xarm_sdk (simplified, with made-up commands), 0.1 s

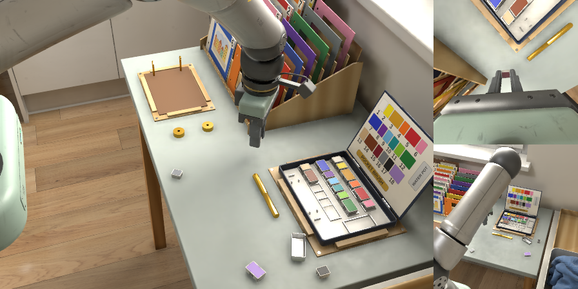R 575 62 53, 0 0 -100, -62 -78 0, 18. Base. Camera 265 -644 726, 23 71 -67, 95 -30 0
arm.set_servo_cartesian([574.8, 61.8, 53.0, -179.9, -0.2, -38.4])
arm.set_gripper_position(142)
base.move(0.0, 0.0, 0.0)

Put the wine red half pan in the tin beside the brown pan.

arm.set_servo_cartesian([588.7, 36.4, 56.0, -179.9, -0.2, -46.9])
arm.set_gripper_position(127)
base.move(-0.2, 0.0, 0.0)
